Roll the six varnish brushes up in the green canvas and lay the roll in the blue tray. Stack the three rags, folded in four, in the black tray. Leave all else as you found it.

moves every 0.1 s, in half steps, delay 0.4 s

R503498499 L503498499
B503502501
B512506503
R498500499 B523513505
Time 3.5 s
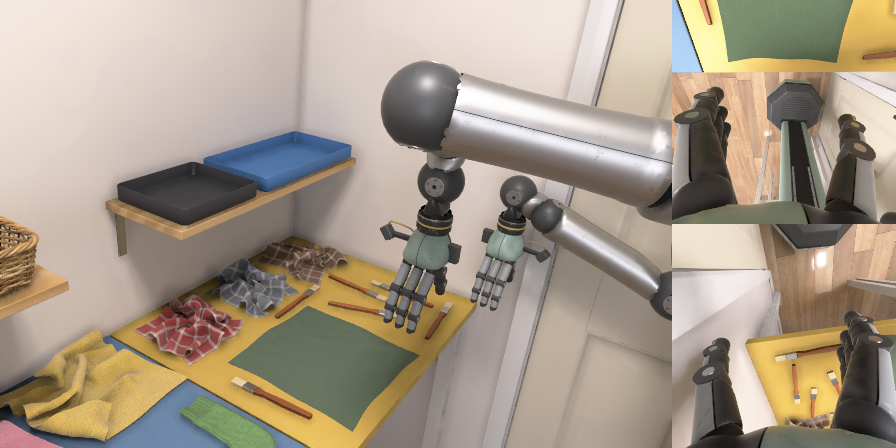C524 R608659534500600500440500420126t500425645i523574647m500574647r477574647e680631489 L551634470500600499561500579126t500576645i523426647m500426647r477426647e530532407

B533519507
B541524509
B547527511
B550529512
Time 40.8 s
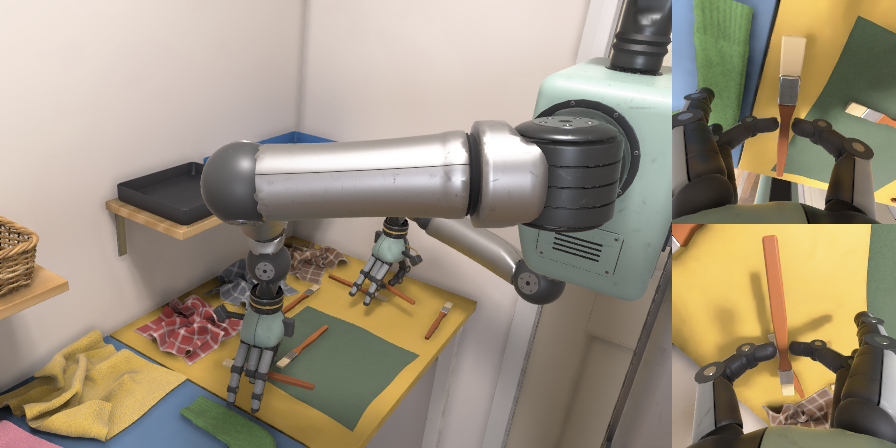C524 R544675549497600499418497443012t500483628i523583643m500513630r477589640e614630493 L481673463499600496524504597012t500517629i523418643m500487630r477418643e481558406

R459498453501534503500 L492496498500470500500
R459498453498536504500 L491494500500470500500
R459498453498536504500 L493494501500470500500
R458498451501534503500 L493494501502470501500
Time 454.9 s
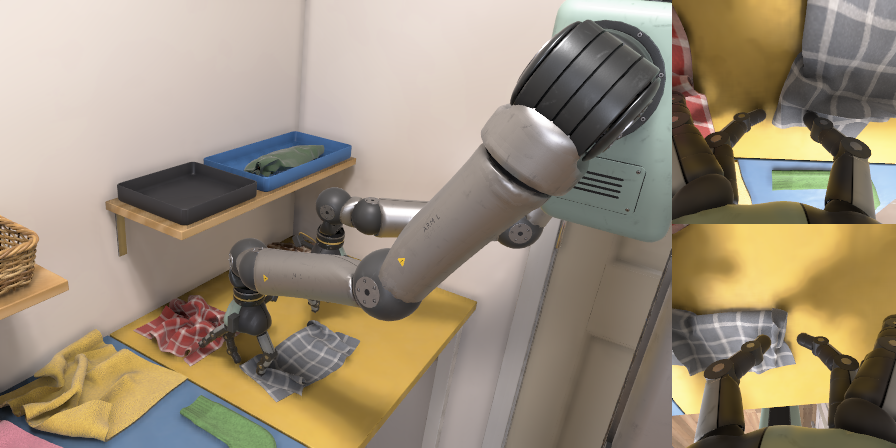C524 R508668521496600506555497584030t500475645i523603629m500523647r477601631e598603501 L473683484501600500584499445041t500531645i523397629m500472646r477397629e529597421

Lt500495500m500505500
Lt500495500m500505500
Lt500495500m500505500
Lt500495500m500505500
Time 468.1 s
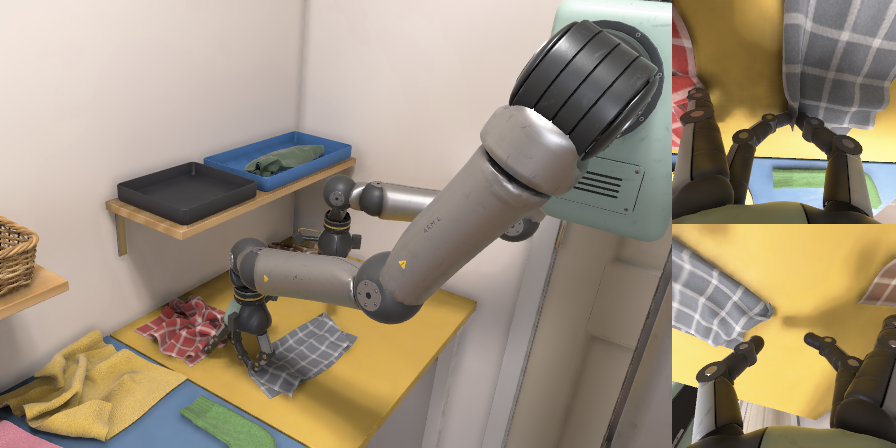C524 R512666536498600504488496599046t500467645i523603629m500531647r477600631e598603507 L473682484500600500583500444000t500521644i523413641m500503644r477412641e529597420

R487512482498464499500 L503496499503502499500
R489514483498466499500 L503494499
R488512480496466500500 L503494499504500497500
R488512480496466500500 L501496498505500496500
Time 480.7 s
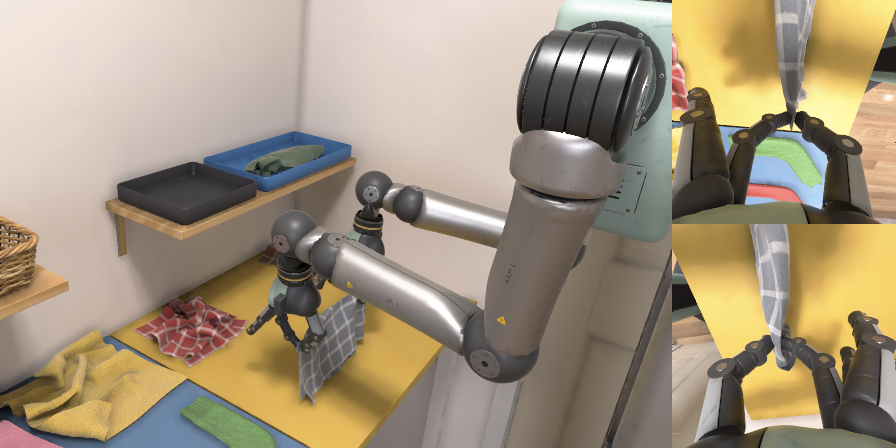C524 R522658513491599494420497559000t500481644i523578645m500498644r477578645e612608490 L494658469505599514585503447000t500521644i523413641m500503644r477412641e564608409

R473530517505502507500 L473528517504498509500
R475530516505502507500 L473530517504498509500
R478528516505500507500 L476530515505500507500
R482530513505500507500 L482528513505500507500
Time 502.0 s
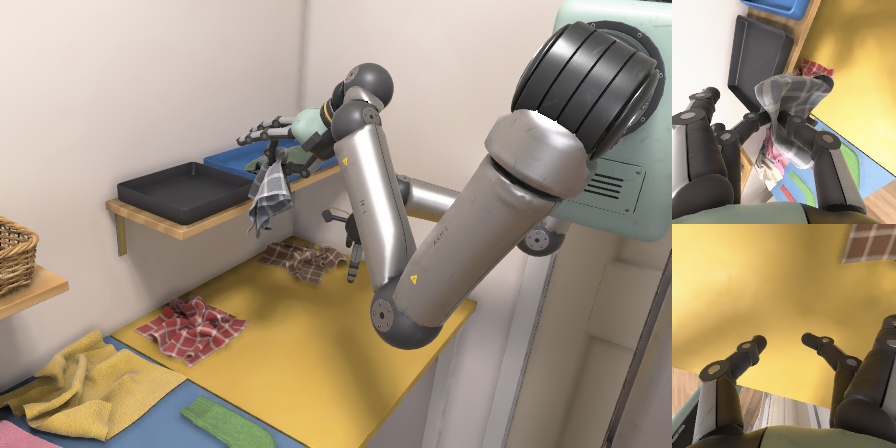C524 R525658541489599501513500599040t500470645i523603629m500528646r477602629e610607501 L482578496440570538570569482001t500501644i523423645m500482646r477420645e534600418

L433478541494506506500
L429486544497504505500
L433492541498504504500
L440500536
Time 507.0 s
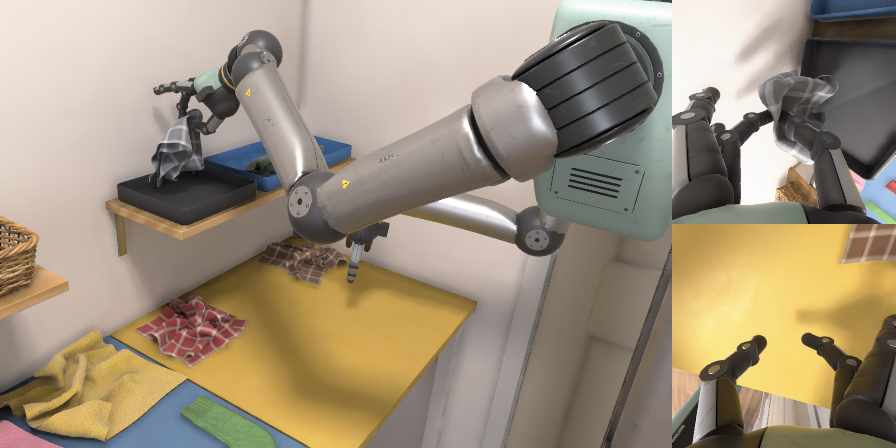C524 R525658541489599501513500599040t500470645i523603629m500528646r477602629e610607501 L435576527438567540556574464001t500501644i523423645m500482646r477420645e504573429

L531522480497500496500
L532522478497500496500
L532522478496500495500
L530522482495500493500
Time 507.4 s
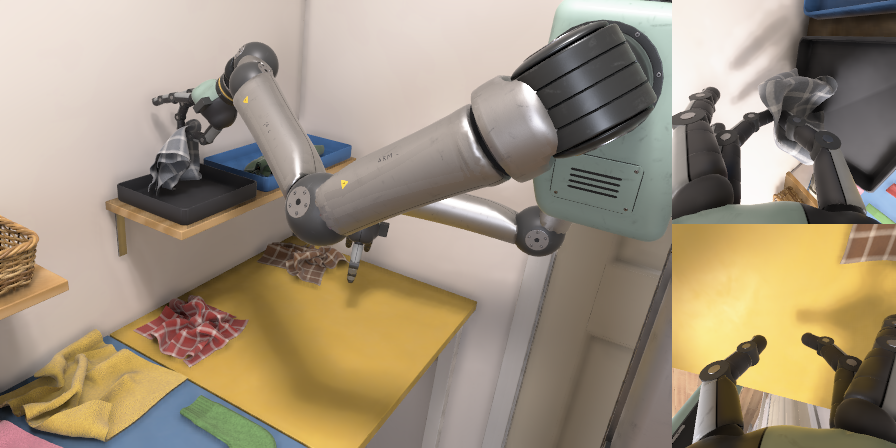C524 R525658541489599501513500599040t500470645i523603629m500528646r477602629e610607501 L436581526438568540557574463001t500501644i523423645m500482646r477420645e505576427

L527520483496500491500
L526522485496500491500
L525520484493500492500
L524520485491500491500
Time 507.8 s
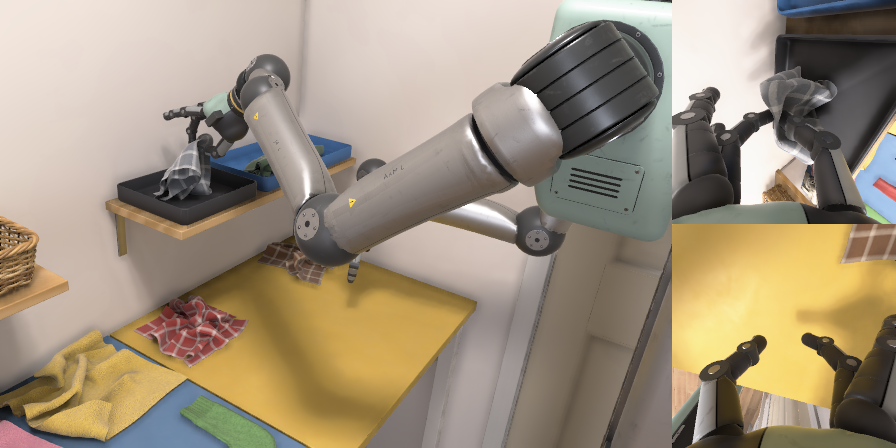C524 R525658541489599501513500599040t500470645i523603629m500528646r477602629e610607501 L443586522441571538559571461001t500501644i523423645m500482646r477420645e509581425

L520520488492500489500
L517522489492500489500
L514518491492500489500
L513516493492500489500
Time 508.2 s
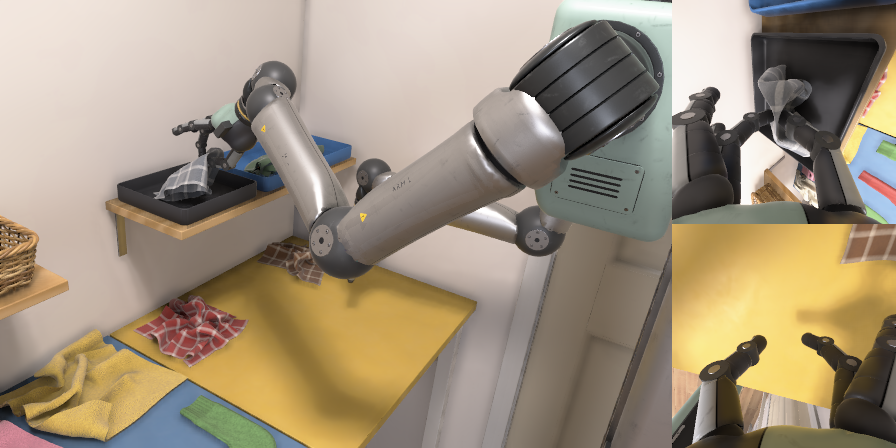C524 R525658541489599501513500599040t500470645i523603629m500528646r477602629e610607501 L448591519445576536563566459001t500501644i523423645m500482646r477420645e513584426

L510512494496500491500
L506508497497500494500
hold
hold
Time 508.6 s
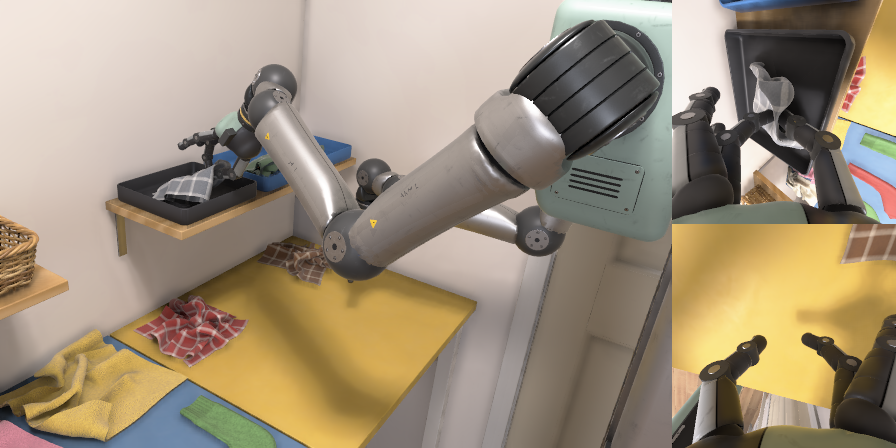C524 R525658541489599501513500599040t500470645i523603629m500528646r477602629e610607501 L452596517453582531569557455001t500501644i523423645m500482646r477420645e519586430

hold
hold
hold
L502496496
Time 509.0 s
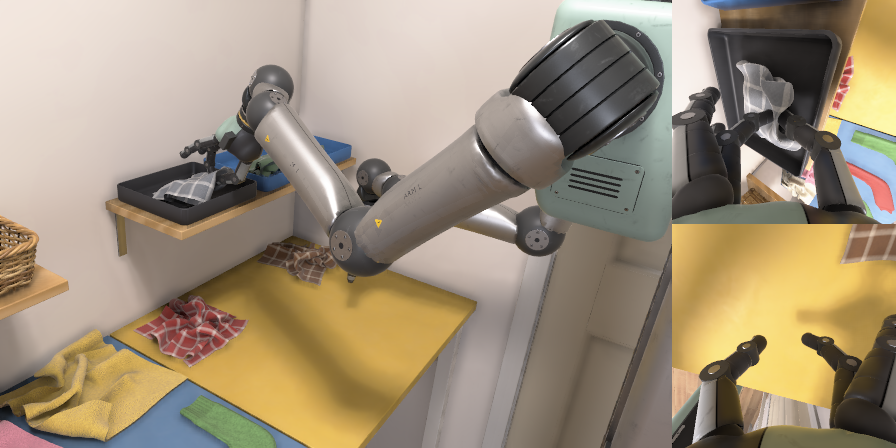C524 R525658541489599501513500599040t500470645i523603629m500528646r477602629e610607501 L453598517456585529571553454001t500501644i523423645m500482646r477420645e520586432

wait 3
L503500499498500499500
L502504501497500496500
L499508502495500493500
L499510502492500489500
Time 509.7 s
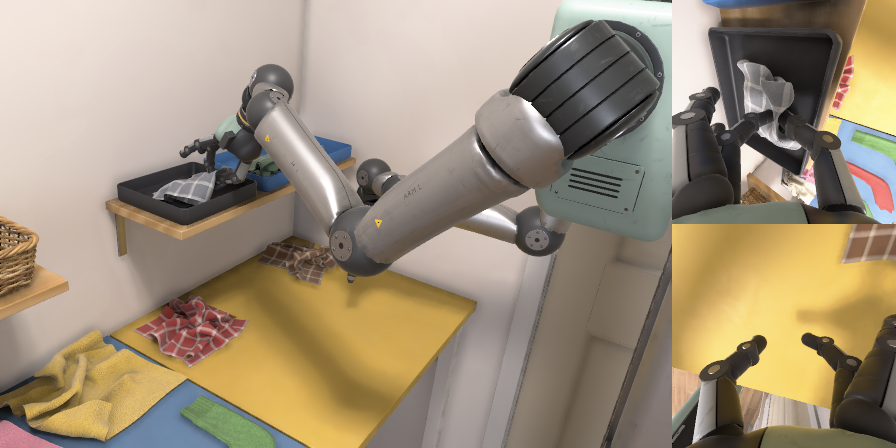C524 R525658541489599501513500599040t500470645i523603629m500528646r477602629e610607501 L453598516456585529571553454001t500501644i523423645m500482646r477420645e520586432

L498510504493500487500
L498512504493500487500
L500508500493500492500
L501502498496500495500
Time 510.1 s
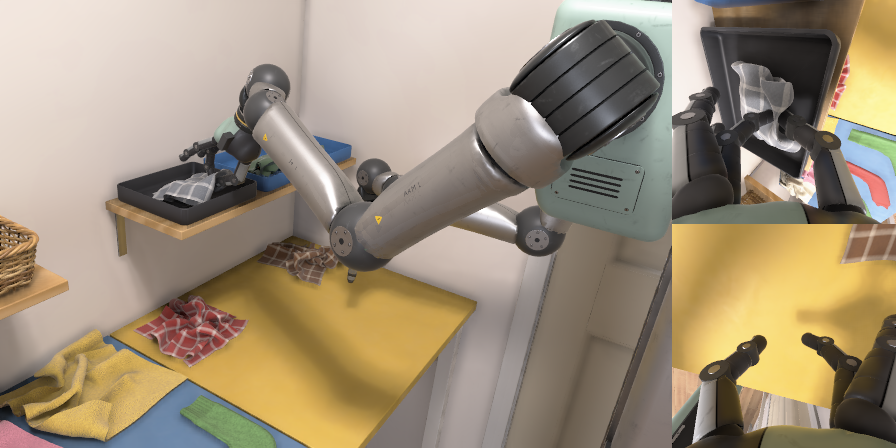C524 R525658541489599501513500599040t500470645i523603629m500528646r477602629e610607501 L452600517460588525574547452001t500501644i523423645m500482646r477420645e520584435

L503500499
hold
hold
hold
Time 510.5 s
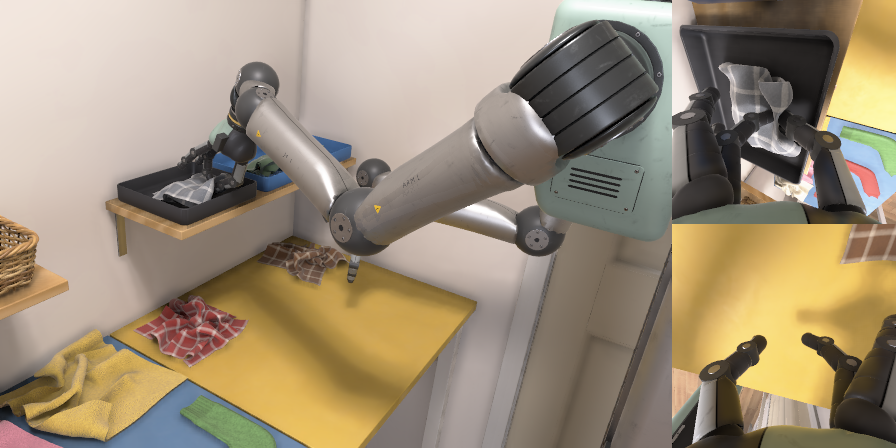C524 R525658541489599501513500599040t500470645i523603629m500528646r477602629e610607501 L452602518467592521577540450001t500501644i523423645m500482646r477420645e519581439

Lt500484490i500497499m500528487r500498499
Lt500499496i500490495m500516494r500490494
Lt500515500i500482490m500502499r500486492
Lt500521501i500482489m500496501r500482488
Lt500521501i500487491m500493502r500485489
Li500490492
Lt500512501m500497501
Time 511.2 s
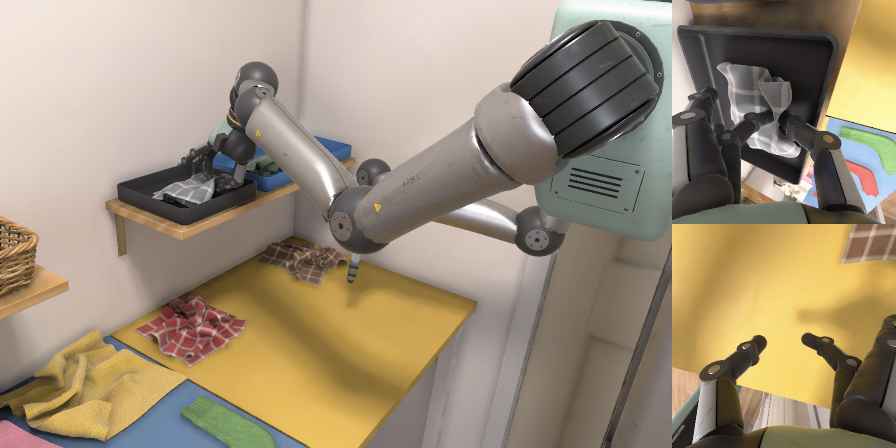C524 R525658541489599501513500599040t500470645i523603629m500528646r477602629e610607501 L452602518467592521577539450001t500503644i523417643m500484646r477415642e519581439

Lt500510501
Lt500509501
L505502496t500509501
hold
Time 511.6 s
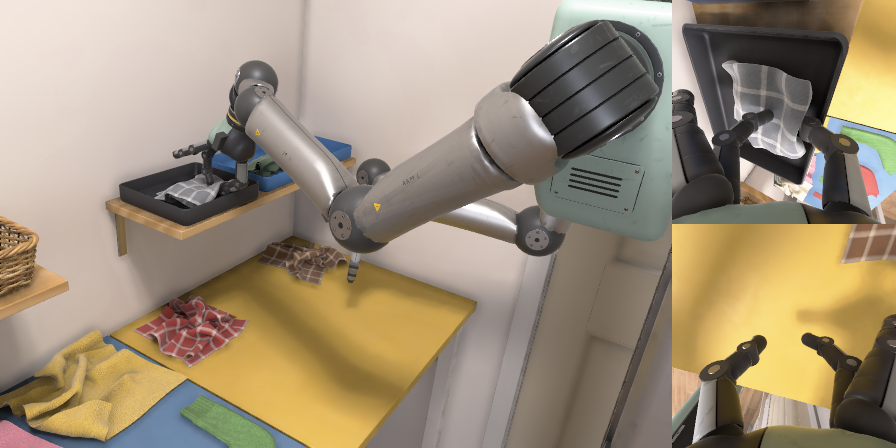C524 R525658541489599501513500599040t500470645i523603629m500528646r477602629e610607501 L452601518467592521577539450022t500519644i523400631m500479647r477399631e519580439

hold
L502500496t500505502
L502496496t500504502
L505492496
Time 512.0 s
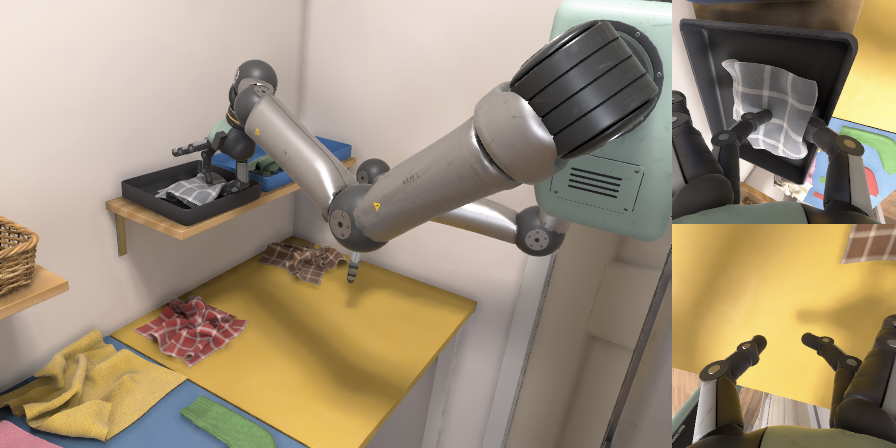C524 R525658541489599501513500599040t500470645i523603629m500528646r477602629e610607501 L452601518467592521577539450028t500524644i523398629m500479647r477398630e519580439

L505486496502500501500t500501501
L505478496503500504500t500499500
L505474496t500496499
L506472494503500504500t500495499
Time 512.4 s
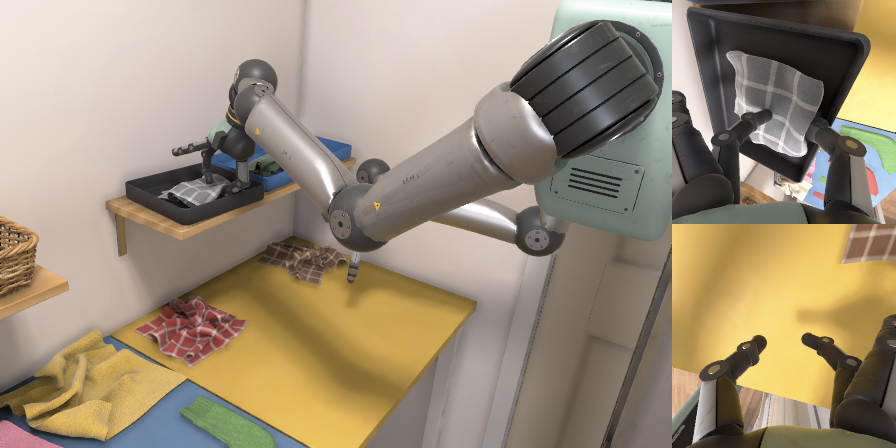C524 R525658541489599501513500599040t500470645i523603629m500528646r477602629e610607501 L452601518467592521577539450031t500527645i523398629m500479647r477398630e519580439

L509470491504500505500t500495499
L516468486505500507500
L523466483506500510500
L529464479509500514500e517520489
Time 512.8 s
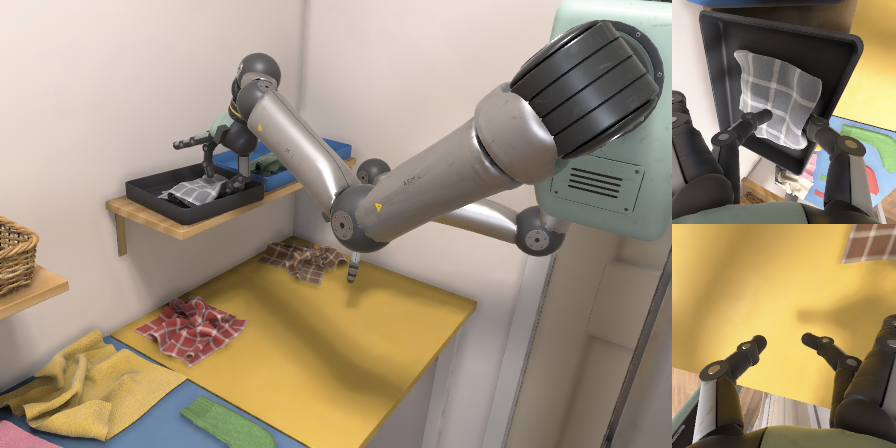C524 R525658541489599501513500599040t500470645i523603629m500528646r477602629e610607501 L452596517465591522576541450030t500527646i523398629m500479647r477398630e520581440

L531462476510500515500
L531462476509500514500
L528468477507500513500
L523474483506500510500
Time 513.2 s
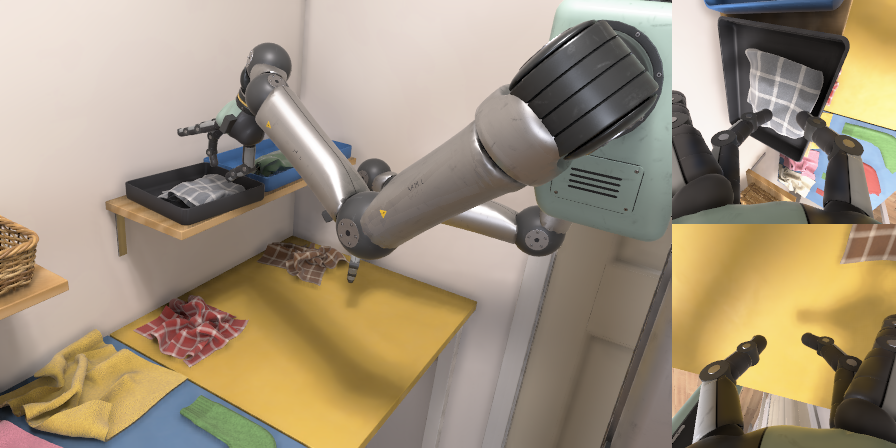C524 R525658541489599501513500599040t500470645i523603629m500528646r477602629e610607501 L456589515460588526573548452027t500523645i523398629m500479647r477398630e524585438

L515482488505500507500
L509488491
hold
hold
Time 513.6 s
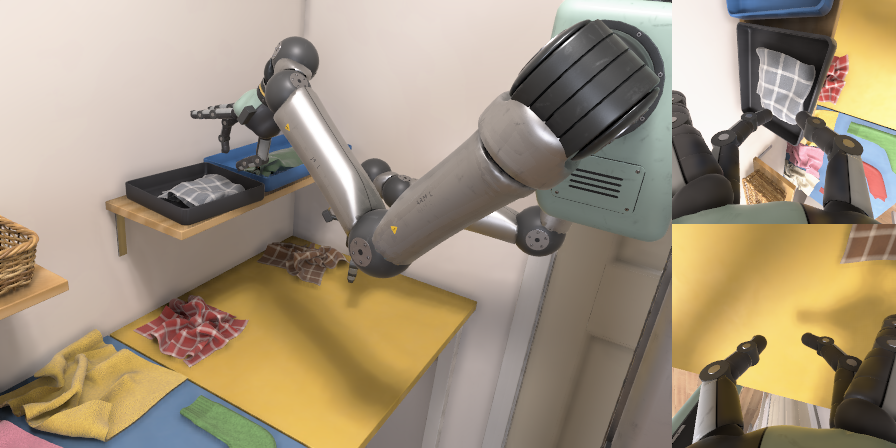C524 R525658541489599501513500599040t500470645i523603629m500528646r477602629e610607501 L462582510451581532568559456027t500523645i523398629m500479647r477398630e528590434

hold
hold
L507504495503500504500
L514510491503500506500
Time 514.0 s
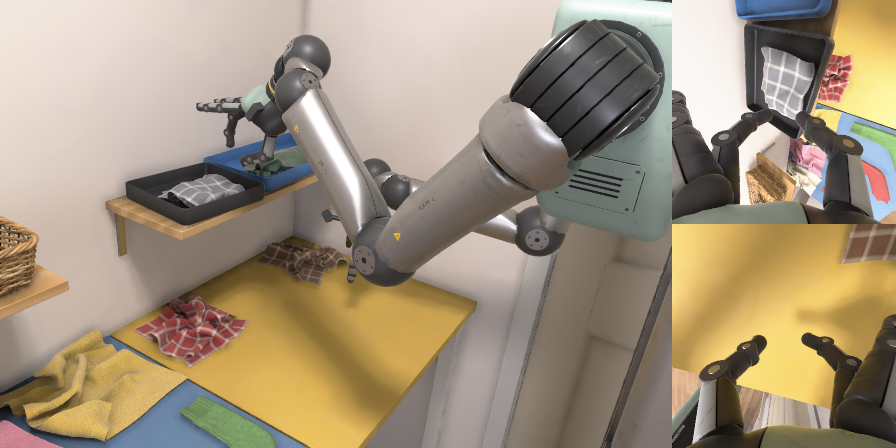C524 R525658541489599501513500599040t500470645i523603629m500528646r477602629e610607501 L463580509449579534566561457027t500523645i523398629m500479647r477398630e528590433

L526522485504500509500
L534530479508498511500
L536540478508500511500
L534542482508500511500
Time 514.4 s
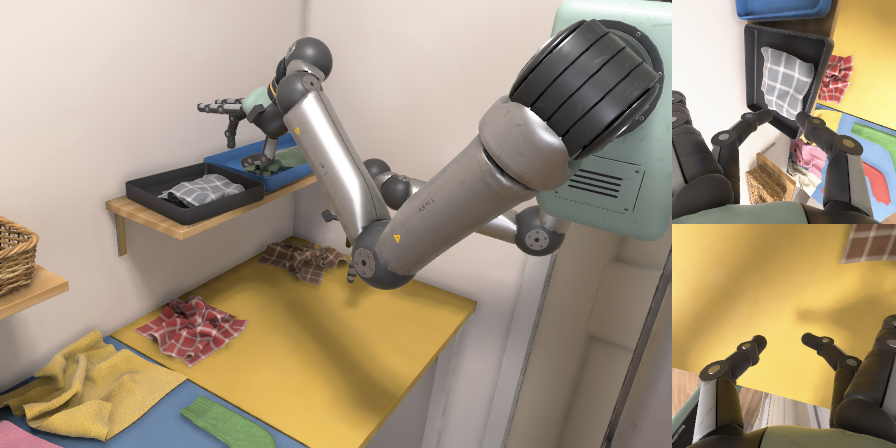C524 R525658541489599501513500599040t500470645i523603629m500528646r477602629e610607501 L465581508447577534565563458027t500523645i523398629m500479647r477398630e528592430

L525546491506500510500
L515550497505502507500
L508550502506502506500
L506550506504500505500
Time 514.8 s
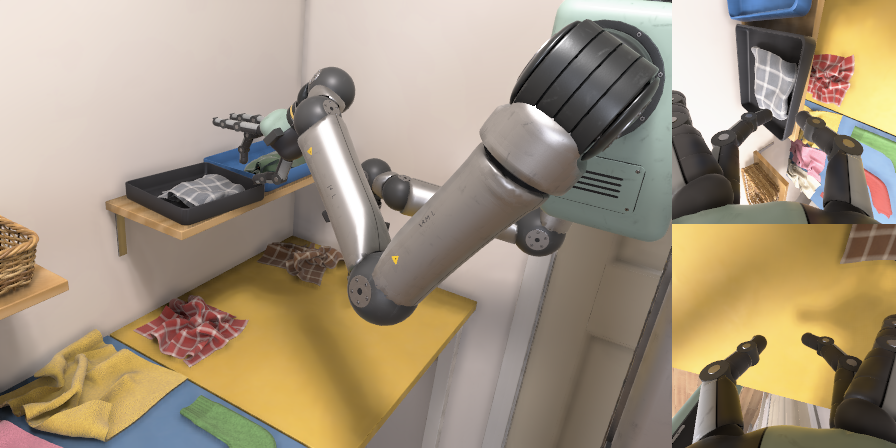C524 R525658541489599501513500599040t500470645i523603629m500528646r477602629e610607501 L472589505440570538559571462026t500523645i523398629m500479647r477398630e525597413

L502546505503500504500
L499540506503502504500
L494530508
L488522510
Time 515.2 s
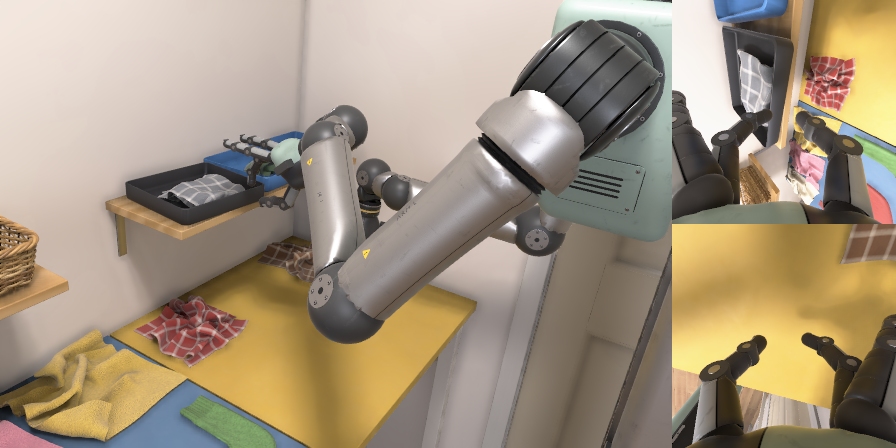C524 R524658541489599501513500599040t500470645i523603629m500528646r477602629e610607501 L474601505436566540555575464026t500523645i523398629m500479647r477398630e510589398

L490516510
L491510509
L490504506
L492502507
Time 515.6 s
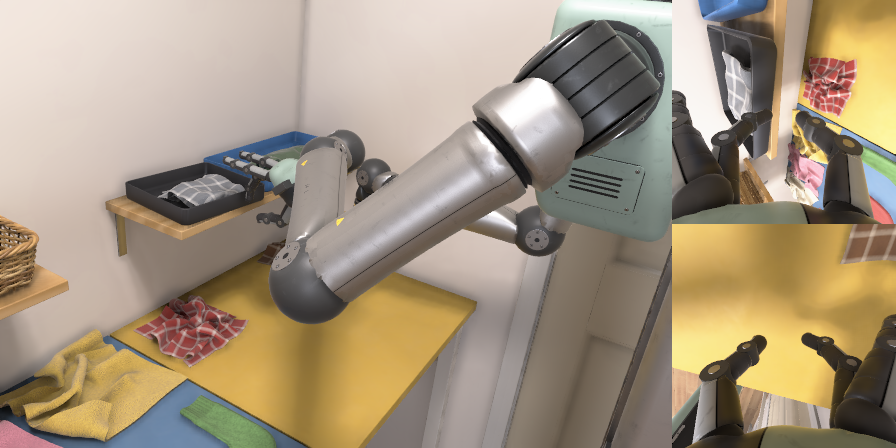C524 R525658541489599501513500599040t500470645i523603629m500528646r477602629e610607501 L472608507436564541554577465026t500523645i523398629m500479647r477398630e502581395

L494500506
L494498506
L493498505
L493498505
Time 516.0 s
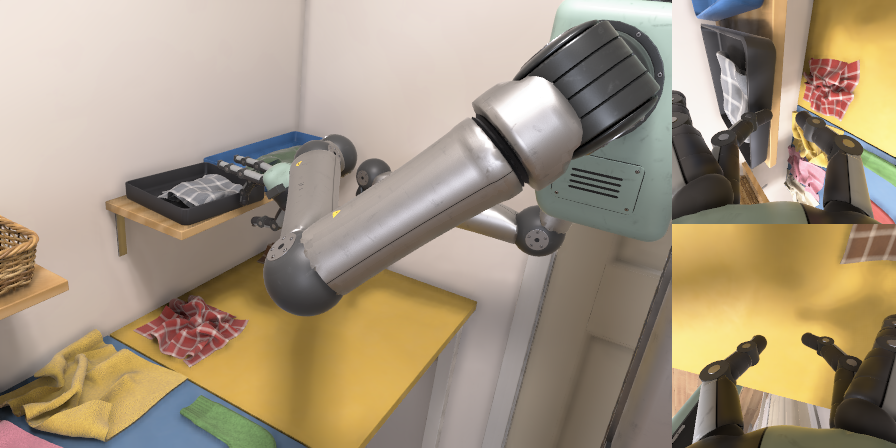C524 R525658541489599501513500599040t500470645i523603629m500528646r477602629e610607501 L470610509436564542554576465026t500523645i523398629m500479647r477398630e500580396

L493498505m500499500
L494498503
L495498502
L497498501m500499500
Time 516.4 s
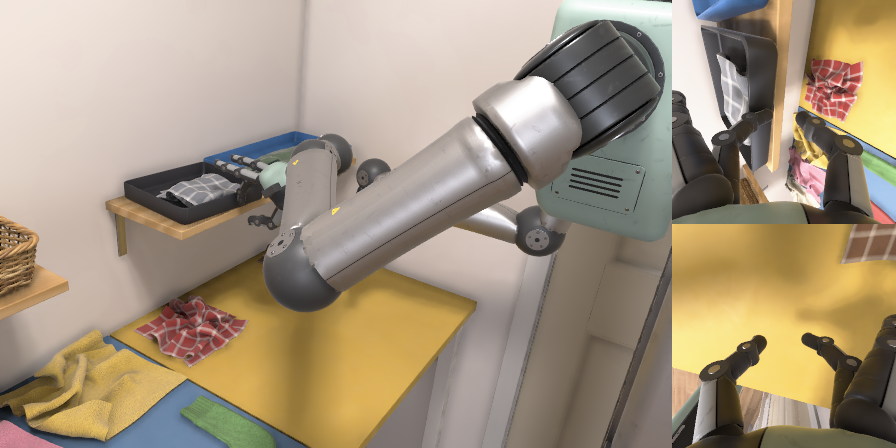C524 R525658541489599501513500599040t500470645i523603629m500528646r477602629e610607501 L468610510436564542554576465026t500523645i523398629m500479647r477398630e500580397

hold
Lm500498500
hold
hold
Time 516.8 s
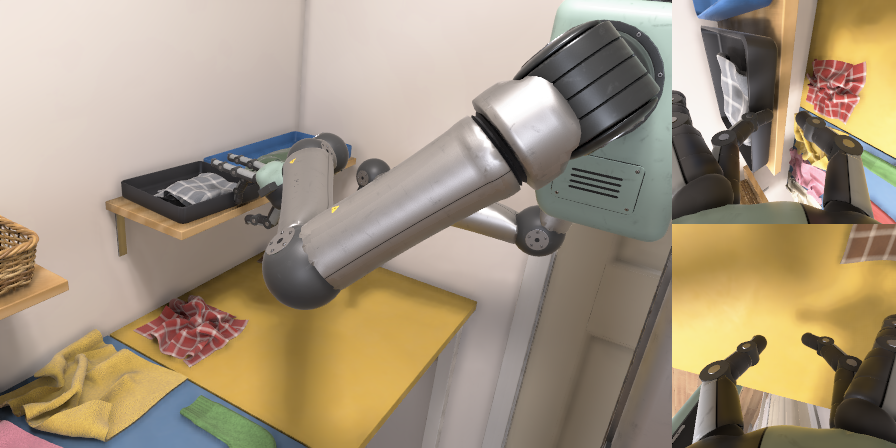C524 R525658541489599501513500599040t500470645i523603629m500528646r477602629e610607501 L466610511436564542554576465025t500523645i523398629m500480646r477398630e500579398

L508498493501498498500
L515498485502496496500
L527500474504494493500
L535502464503494490500m500501500
L538506459502490488500
L534508457504486484500
